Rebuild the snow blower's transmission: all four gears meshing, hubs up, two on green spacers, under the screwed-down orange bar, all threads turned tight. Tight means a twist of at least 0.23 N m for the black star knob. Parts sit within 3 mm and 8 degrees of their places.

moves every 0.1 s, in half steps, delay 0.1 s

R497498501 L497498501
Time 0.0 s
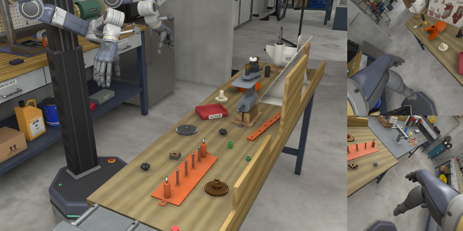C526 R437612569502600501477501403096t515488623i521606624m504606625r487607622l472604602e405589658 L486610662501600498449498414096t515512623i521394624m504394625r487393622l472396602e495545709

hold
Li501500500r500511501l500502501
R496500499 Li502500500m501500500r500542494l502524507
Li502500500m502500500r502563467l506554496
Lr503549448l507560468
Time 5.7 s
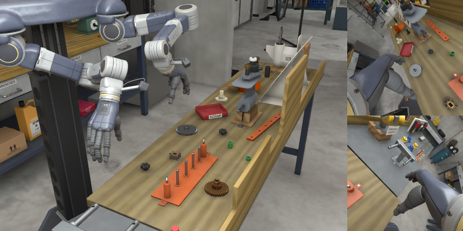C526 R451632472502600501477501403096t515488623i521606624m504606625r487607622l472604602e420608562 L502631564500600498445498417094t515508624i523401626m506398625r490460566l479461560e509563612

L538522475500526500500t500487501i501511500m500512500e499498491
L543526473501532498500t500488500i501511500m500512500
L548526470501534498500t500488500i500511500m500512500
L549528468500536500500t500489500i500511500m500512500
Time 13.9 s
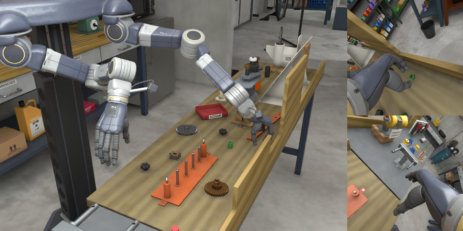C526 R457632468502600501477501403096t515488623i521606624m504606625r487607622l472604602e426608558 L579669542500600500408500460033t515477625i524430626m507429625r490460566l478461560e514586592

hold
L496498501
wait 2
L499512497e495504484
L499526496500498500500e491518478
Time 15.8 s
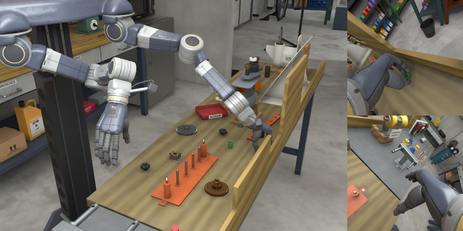C526 R457632468502600501477501403096t515488623i521606624m504606625r487607622l472604602e426608558 L579677541500600500409500459015t515469625i524439626m507438625r490460566l478461560e513590588

Lt500497499i500502499m500501499r500500499
Ll500500499
Lr500500498
Ll501500498
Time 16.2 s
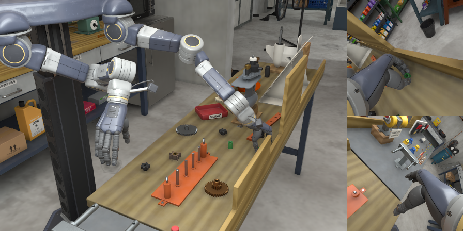C526 R457632468502600501477501403096t515488623i521606624m504606625r487607622l472604602e426608558 L579677541500600500409500459014t515468625i524441626m507438625r490460566l478461559e513590588

hold
hold
L496482501
L492466497500502500500
L478458490500510500500
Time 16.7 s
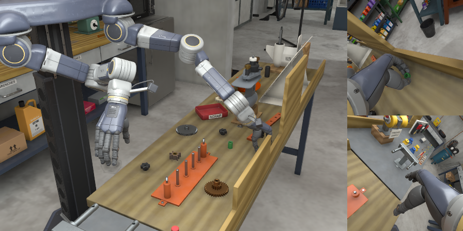C526 R457632468502600501477501403096t515488623i521606624m504606625r487607622l472604602e426608558 L579675541500600500409500459014t515468625i524440626m507438625r490460564l479461558e513589589

L460460480500520500500
L448468474500526500500e509470529
L435478467499532502500e507472523
L430484463499536502500e505474516
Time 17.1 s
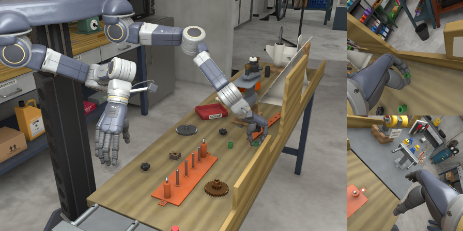C526 R457632468502600501477501403096t515488623i521606624m504606625r487607622l472604602e426608558 L572667537500600500404500472014t515468625i524440626m507438625r490460564l479461558e515582595

L430482463500536500500e503476510
L428484464500534500500e502484505
L430482463500534500500e501484503
L430484463500534500500e501486498
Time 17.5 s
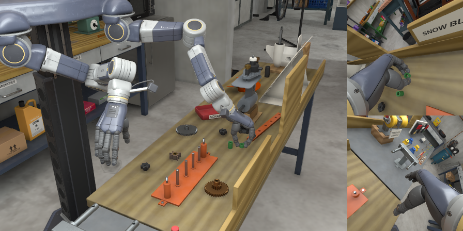C526 R457632468502600501477501403096t515488623i521606624m504606625r487607622l472604602e426608558 L557664529500600500400500499014t515468625i524440626m507438625r490460564l479461558e516577598

L431484461500534500500e500486500
L428484463499536502500e501488498
L428482463499536502500e500486494
L430484463500534500500e499490491
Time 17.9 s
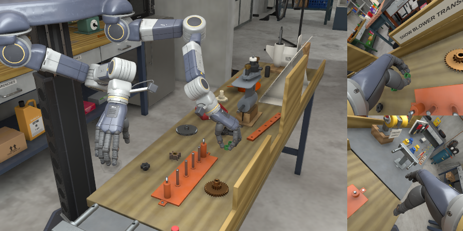C526 R457632468502600501477501403096t515488623i521606624m504606625r487607622l472604602e426608558 L542661521500600500403500526014t515468625i524440626m507438625r490460564l479461558e516573598

L430484463500534500500e498490487
L428484463500536500500e498488482
L430482463500536500500e498488482
L430484463499534502500e496488480
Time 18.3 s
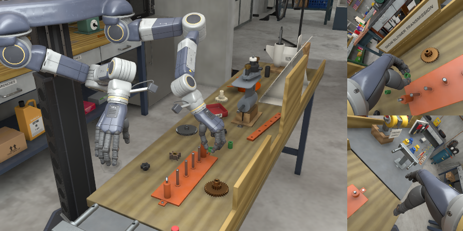C526 R457632468502600501477501403096t515488623i521606624m504606625r487607622l472604602e426608558 L526657512500600500414500551014t515468625i524440626m507438625r490460564l479461558e516570595

L432486464499534502500
L437486468500532500500
L448488474498526499500
L460498480498518499500e497500484
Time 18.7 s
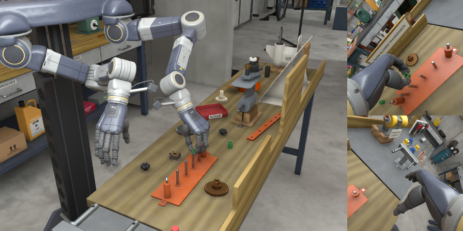C526 R457632468502600501477501403096t515488623i521606624m504606625r487607622l472604602e426608558 L512654504500600500430500571014t515468625i524440626m507438625r490460564l479461558e515568591

L477508488500510500500e498502487
L489512494
L494512498
L496508501500500500500
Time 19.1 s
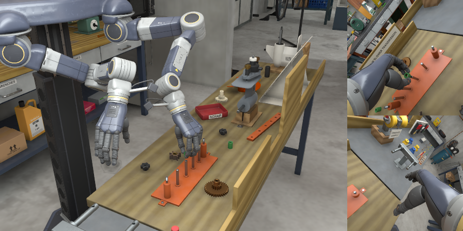C526 R457632468502600501477501403096t515488623i521606624m504606625r487607622l472604602e426608558 L506655501500600500437500578014t515468625i524440626m507438625r490460564l479461558e515569588

hold
L497500501
L497500501
hold
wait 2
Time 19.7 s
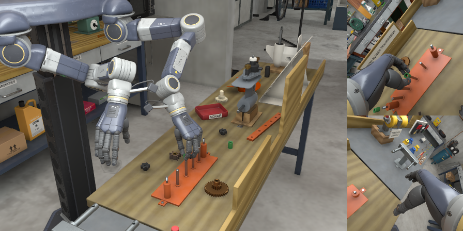C526 R457632468502600501477501403096t515488623i521606624m504606625r487607622l472604602e426608558 L506657501500600500437500578014t515468625i524440626m507438625r490460564l479461558e515570588

L498506499
L496514499
L496514499
L498512499
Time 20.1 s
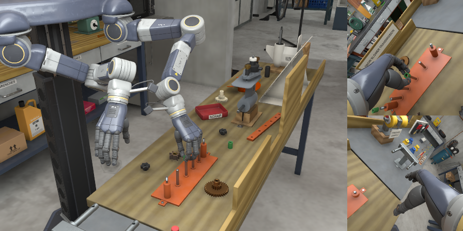C526 R457632468502600501477501403096t515488623i521606624m504606625r487607622l472604602e426608558 L506659501500600500437500578014t515468625i524440626m507438625r490460564l479461558e515572588

L497516501
L497522501
L498532499e497522490
L497542501e496524488
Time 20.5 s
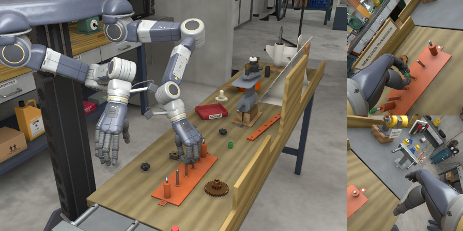C526 R457632468502600501477501403096t515488623i521606624m504606625r487607622l472604602e426608558 L506664501500600500437500578014t515468625i524440626m507438625r490460564l479461558e515575587

L497542501
L497538501
L498530499
L498518499
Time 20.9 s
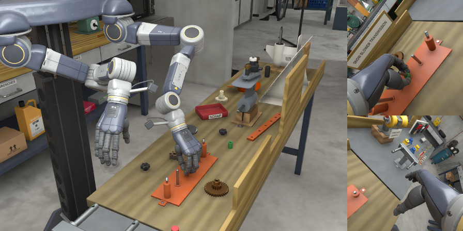C526 R457632468502600501477501403096t515488623i521606624m504606625r487607622l472604602e426608558 L506673501500600500437500578014t515468625i524440626m507438625r490460564l479461558e514581586

L497508501
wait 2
Lt500499500
Lt500501500i500501500m500501500
Lt500502500i500498500m500498500
L497498501t500503500i500497500m500497500
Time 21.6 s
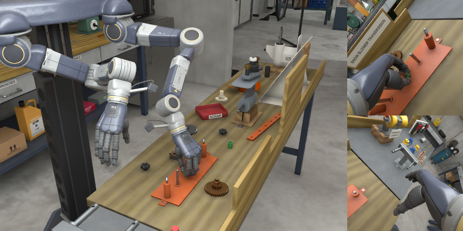C526 R457632468502600501477501403096t515488623i521606624m504606625r487607622l472604602e426608558 L506674501500600500437500578014t515469625i524441625m507438625r490460564l479461558e513583585

L497488501t500504500i500495500m500495500
L497472501t500506500i500492500m500494500l500500501
L498454499t500504500m500496500r500500501e505466504
L498444499l500500501e505456504
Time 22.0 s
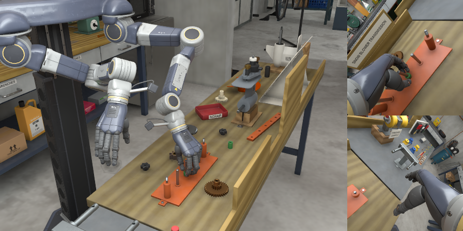C526 R457632468502600501477501403096t515488623i521606624m504606625r487607622l472604602e426608558 L506672501500600500437500578024t515473625i524435625m507433625r490460564l479461558e514581586

L496440499r500500501l500500501e504454506
Re501500498 L496442501i499500500r500500501e502458505
L497456501e502468507
L498472499e501480504
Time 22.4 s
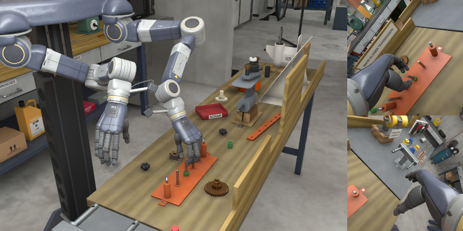C526 R457632468502600501477501403096t515488623i521606624m504606625r487607622l472604602e426608558 L506659501500600500437500578029t515475625i524431625m507431625r490460566l479461559e515572587

L498486499
hold
hold
hold
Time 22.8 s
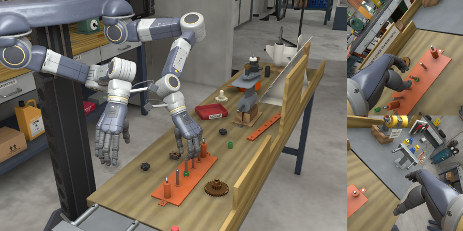C526 R457632468502600501477501403096t515488623i521606624m504606625r487607622l472604602e426608558 L506656501500600500437500578029t515475625i523431625m507431625r490460566l479461559e515569588

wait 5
Lt500501500i500498501
Lt500509501i499489502m499508496
Lt500522501i496476501m498521478
Lt501530499i496470498m499522463
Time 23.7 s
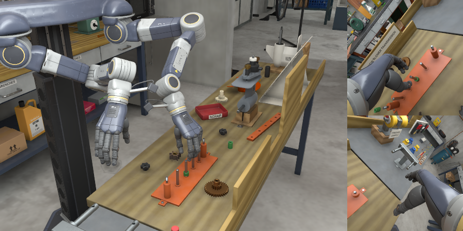C526 R457632468502600501477501403096t515488623i521606624m504606625r487607622l472604602e426608558 L506656501500600500437500578035t515481625i523423627m505437622r490460566l479461559e515569588

Lt500527497i494476496m502512461
Lt500516497i495487497m501504474
Lm500501489
Lm500501495
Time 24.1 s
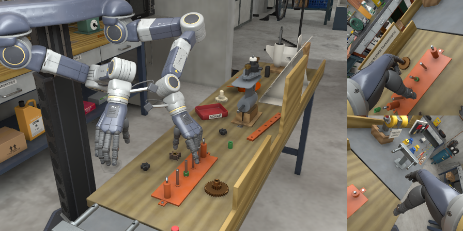C526 R457632468502600501477501403096t515488623i521606624m504606625r487607622l472604602e426608558 L506656501500600500437500578071t515511623i516394624m506456577r490460566l479461559e515569588

hold
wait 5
R498498499
R498490495499502496500
R496474488501506490500
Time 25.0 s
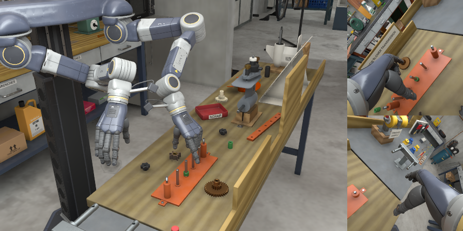C526 R457632468502600501477501403096t515488623i521606624m504606625r487607622l472604602e426608558 L506656501500600500437500578072t515512623i515394624m506456574r490460566l479461559e515569588

R494456481501508484500e514484477
R490438473500512477500e516484467 L498498499
R485420465500514470500e523478459
R480402459500516464500e528472448
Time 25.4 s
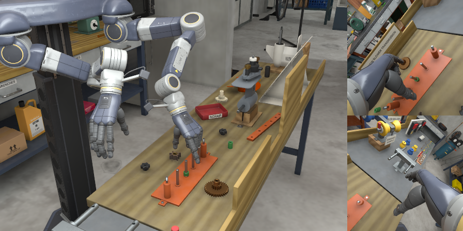C526 R457620463517599500469505405096t515488623i521606624m504606625r487607622l472604602e429605554 L506656501500600500437500578072t515512623i515394624m506456574r490460566l479461559e515569588

R473384455495516458500e529466440
R463366453491516452500e526462431
R450348455487514447500e524458417 L497498501
R436334459481512445500e521452410
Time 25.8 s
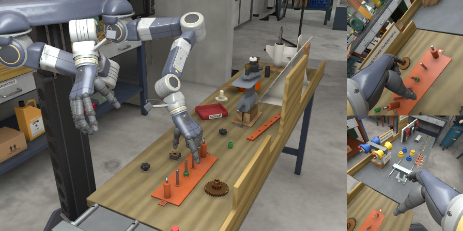C526 R452592453548587492461513409096t515488623i521606624m504606625r487607622l472604602e435598541 L506656501500600500437500578072t515512623i515394624m506456574r490460566l479461559e515569588

R429322467471512443500e510450402
R433308475461514442500e499454398
R441300486455514440500e489456397
R455294501449510438500e478462397
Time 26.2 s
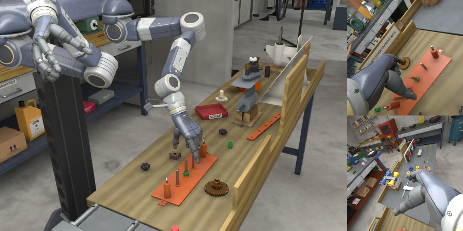C526 R439550445578554468457508410096t515488623i521606624m504606625r487607622l472604602e438587520 L506656501500600500437500578072t515512623i515394624m506456574r490460566l479461559e515569588

R469294523447506439500e469466400
R477304547447498444500e459470399
R490324573449490451500e450470405
R502352592454484461500e446472412
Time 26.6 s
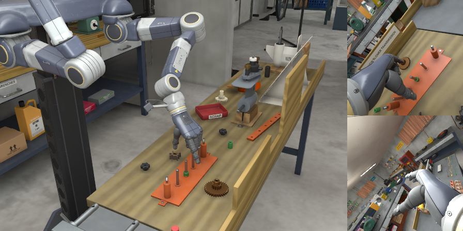C526 R433504452590501456456491411096t515488623i521606624m504606625r487607622l472604602e431578497 L506656501500600500437500578072t515512623i515394624m506456574r490460566l479461559e515569588

R518384601459480473500e438470415
R534418603463476483500e429470423
R549450597471474492500e432474434
R560480584477476499500e430476444
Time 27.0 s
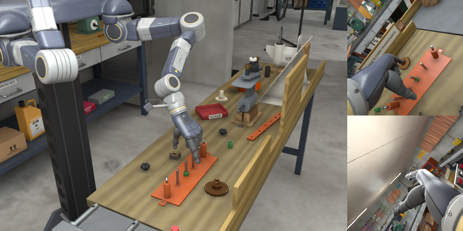C526 R439480474593475473466471410096t515488623i521606624m504606625r487607622l472604602e418570479 L506656501500600500437500578072t515512623i515394624m506456574r490460566l479461559e515569588

R565506569485476506500e428478450
R567528553492478512500e428480456
R564542535499482516500e430478463
R557550518505486516500e436478472
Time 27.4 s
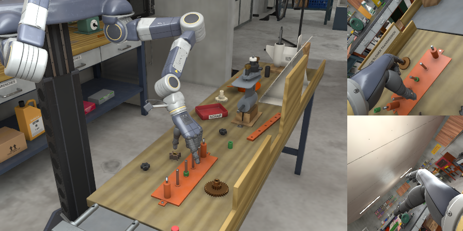C526 R454484489597479490482461410096t515488623i521606624m504606625r487607622l472604602e402563468 L506656501500600500437500578072t515512623i515394624m506456574r490460566l479461559e515569588

R549554506507490517500e444482479
R540552499509492516500e453486484
R530546493510494514500e460488488
R522540491509498511500e467490491
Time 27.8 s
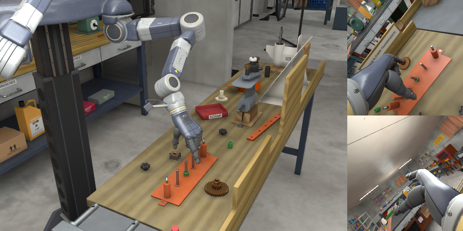C526 R464496490600492496493465407096t515488623i521606624m504606625r487607622l472604602e390558463 L506656501500600500437500578072t515512623i515394624m506456574r490460566l479461559e515569588

R513530492506498506500e478494497
R505516498505498504500e486498497
R500506500501500503500
R499500502
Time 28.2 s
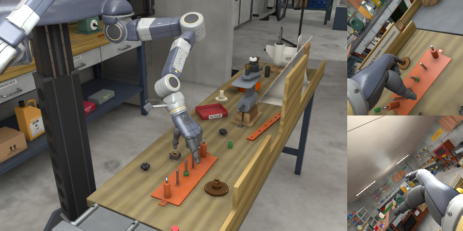C526 R467502488600497497496469405096t515488623i521606624m504606625r487607622l472604602e384556461 L506656501500600500437500578072t515512623i515394624m506456574r490460566l479461559e515569588

hold
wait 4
R495498502
hold
R497498503
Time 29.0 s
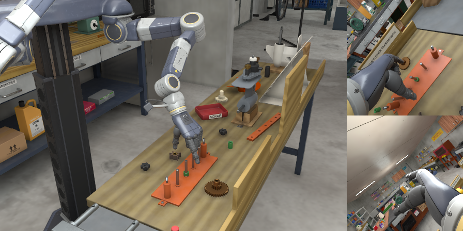C526 R467502488600497496496468405096t515488623i521606624m504606625r487607622l472604602e384556462 L506656501500600500437500578072t515512623i515394624m506456574r490460566l479461559e515569588

hold
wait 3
R499508497501502503500
R499538485500504513500e483510494
R497582465502510526500e460514488
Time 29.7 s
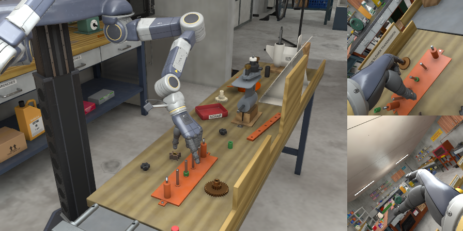C526 R468506487600501495496468405096t515488623i521606624m504606625r487607622l472604602e383557461 L506656501500600500437500578072t515512623i515394624m506456574r490460566l479461559e515569588

R488628443503516539500e436522484
R472668429507520553500e420528485
R450698425512522563500e409536488
R422712431517524567500e406536497
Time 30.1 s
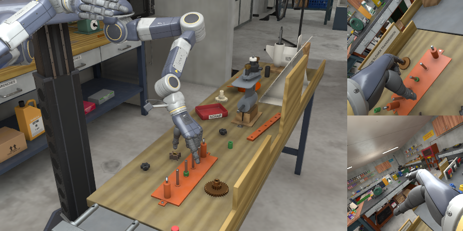C526 R463537473593533484494470405096t515488623i521606624m504606625r487607622l472604602e371561458 L506656501500600500437500578072t515512623i515394624m506456574r490460566l479461559e515569588

R397710448521522569500e401532506
R386692469526518566500e409528513
R385664490527516558500e421528515
R399626505522512546500e439522517
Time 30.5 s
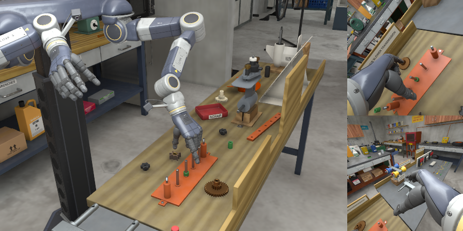C526 R439584463563576481491483402096t515488623i521606624m504606625r487607622l472604602e349569459 L506656501500600500437500578072t515512623i515394624m506456574r490460566l479461559e515569588

R428582511517508531500e460514512
R463540508509504518500e482506504
R488512504e496500501
hold
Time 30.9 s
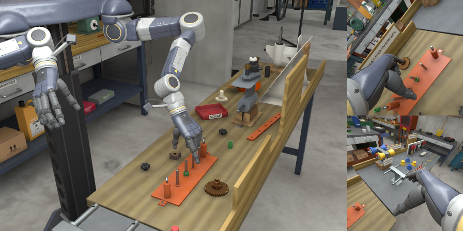C526 R425600465546588487488492401096t515488623i521606624m504606625r487607622l472604602e339573462 L506656501500600500437500578072t515512623i515394624m506456574r490460566l479461559e515569588

hold
hold
hold
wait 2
R501498503
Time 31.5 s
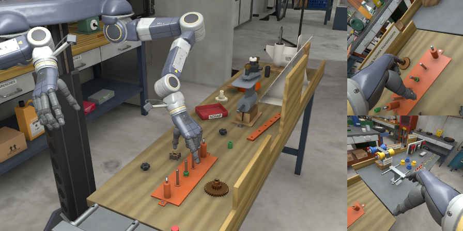C526 R425600465545588487488491401096t515488623i521606624m504606625r487607622l472604602e339573462 L506656501500600500437500578072t515512623i515394624m506456574r490460566l479461559e515569588

hold
hold
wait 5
L506492508497496501500t500496501i499506501
L513484517497490503500t500485502i499515502
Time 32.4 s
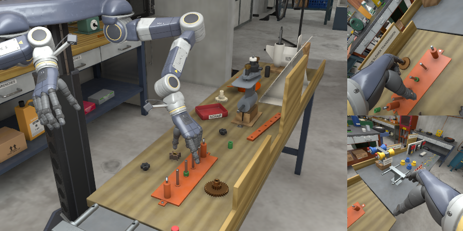C526 R426600465545588487488491401096t515488623i521606624m504606625r487607622l472604602e339572462 L506656501500600500437500578072t515512623i515394624m506456574r490460566l479461559e515569588

L521472526496482505500t500483501i500516501
L529464533493476508500t500487500i500513500
L533460539491472507500t500489500i500512500
L538464543491468507500t500486500i500513500e503480547
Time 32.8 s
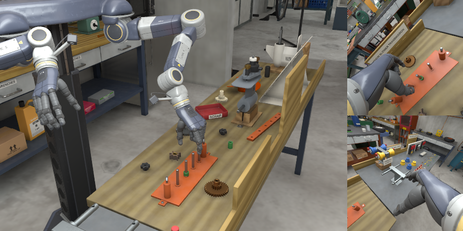C526 R426600465545588487488491401096t515488623i521606624m504606625r487607622l472604602e339572462 L511650505496600496428500569046t515495624i515412625m506456574r490460566l479461559e516567595

L543474542489468507500t500486500i500512500
L546484539489468507500t500490500i500505500
L548498538489468507500t500498500i500505500
L551510537487468506500t500498500e500518538
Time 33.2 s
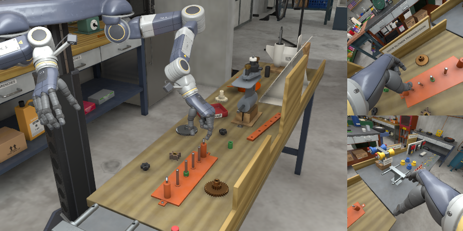C526 R426600465545588487488491401096t515488623i521606624m504606625r487607622l472604602e339572462 L520644514493599487413500549024t515480624i515425625m506456574r490460566l479461559e516565606

L553520535488468504500t501500500i500502500e499526534
L553526535489468502500t500499500i500502500m500500499r500500499l500500499e498534529
L550530538489468502500t500498500i500502500m501500500r500499500l501500500e498534529
L544530543489468502500m500500499r500500499l500500499e495534534
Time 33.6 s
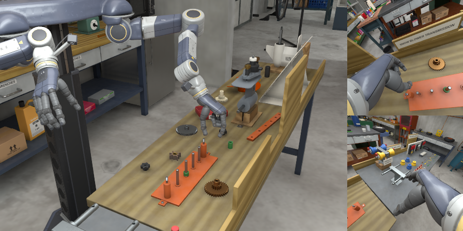C526 R426600465545588487488491401096t515488623i521606624m504606625r487607622l472604602e339573462 L532648521494597476403500526022t515479624i515428625m506457574r490460566l479461559e516571615

L541530548487468502500t500499500i500501500m500500501r500500501l500500501e491540537
L535530552487468500500i500499500e489540538
L529530557487468500500i500499500e486540542
L527530558488468498500e483544538
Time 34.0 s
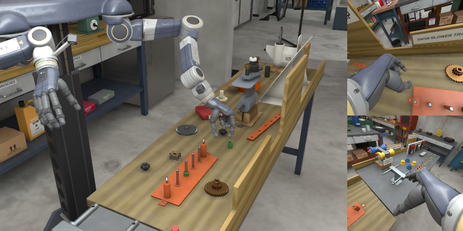C526 R426600465545588487488491401096t515488623i521606624m504606625r487607622l472604602e339572462 L542655531499594465400500501020t515478625i515429625m506457574r490460566l478461560e514579623

L522530558488468498500e480544540
L520528560488470498500e478538539
L515524549491474497500
L511522536492480497500
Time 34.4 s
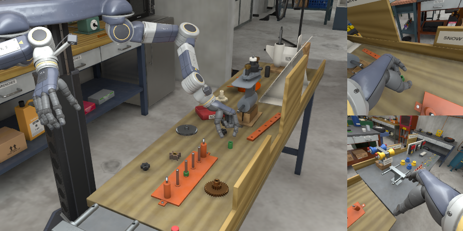C526 R426600465545588487488491401096t515488623i521606624m504606625r487607622l472604602e339572462 L548662544510590457403500477020t515478625i515428625m506457574r490460566l478461560e509588633

L505520521496488499500
L501516509
L499510504
L499506502
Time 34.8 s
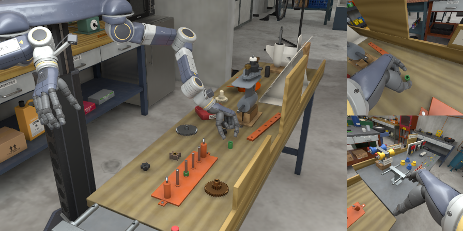C526 R426600465545588487488491401096t515488623i521606624m504606625r487607622l472604602e339572462 L550666549515588456405500468020t515478625i515428625m506457574r490460566l478461560e507594635

hold
hold
hold
L502512501
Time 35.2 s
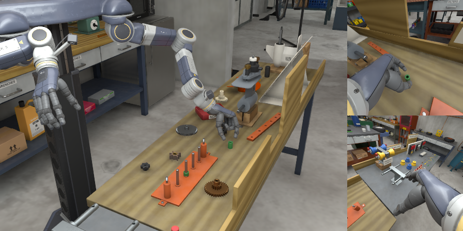C526 R426600465545588487488491401096t515488623i521606624m504606625r487607622l472604602e339572462 L550667549515588456405500468020t515478625i515428625m506457574r490460566l478461560e506594635

L506526502e498514493
L505532504e498514493
L501528503498500499500e498514493
L499516502
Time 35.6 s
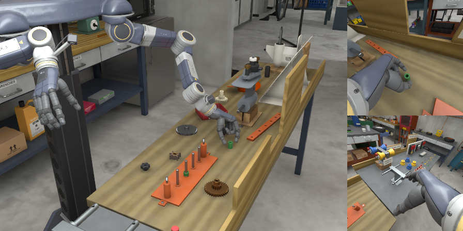C526 R426600465545588487488491401096t515488623i521606624m504606625r487607622l472604602e339572462 L551673550515588456405500468020t515478625i515428625m506457574r490460566l478461560e506597634

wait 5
L499498502
hold
hold
hold
Lt500495500i500505500
hold
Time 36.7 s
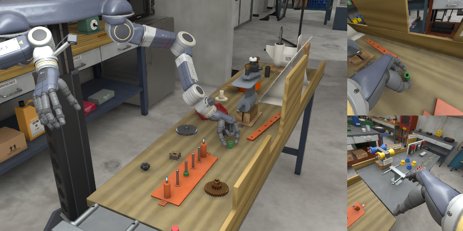C526 R426600465545588487488491401096t515488623i521606624m504606625r487607622l472604602e339572462 L551674550515588455405500468020t515477625i515428625m506457574r490460566l478461560e506598634

Lt500495500i500505500
Lt500495500i500505500
Lt500496500i500505500
Lt500496500i500506500
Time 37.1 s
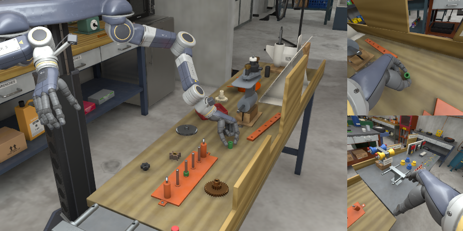C526 R426600465545588487488491401096t515488623i521606624m504606625r487607622l472604602e339572462 L551674550515588455405500468011t515471625i515434626m506457574r490460566l478461560e506598634

Lt500495500i500506500
Lt500499499i500502499
Lt500498499i500502499m500500499r500500499l501500499
Lm500500498r500500498
